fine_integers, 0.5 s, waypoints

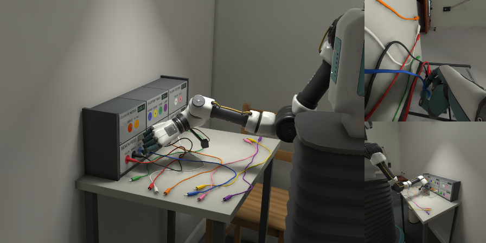R 618 -215 50, 78 -6 -62, 19 97 14, 1, tips 18 35 106, 19 57 108, 7 45 63, -10 43 56, -22 42 51. Base. Camera 275 1207 621, 14 -94 -30, -99 -16 2
61754,-21474,4968,2921,22272,552,112,1803,3494,10589,1883,5709,10803,669,4501,6335,-992,4307,5624,-2203,4195,5131,0,0,0

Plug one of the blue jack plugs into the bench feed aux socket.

62151,-21658,5079,2946,22267,531,0,1903,4994,9789,2183,4309,10003,669,4502,6326,-1002,4320,5674,-2092,4167,5095,-3,1,0
